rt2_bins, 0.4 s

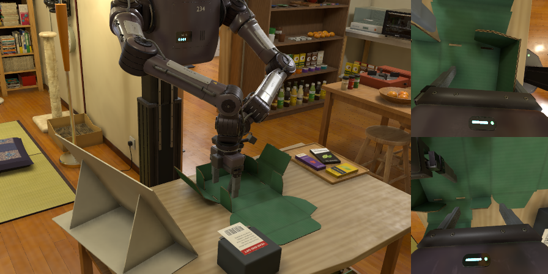R 532 -120 840, 0 0 -100, 100 -1 0, 92. L 410 -48 777, 0 -37 -93, -100 1 -1, 109. Base. Camera 1417 -823 1494, -75 53 -40, 56 83 3

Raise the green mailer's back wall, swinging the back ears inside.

0 124 128 99 128 135 127 42 128 128 128 128 128 128 1 128 128 128
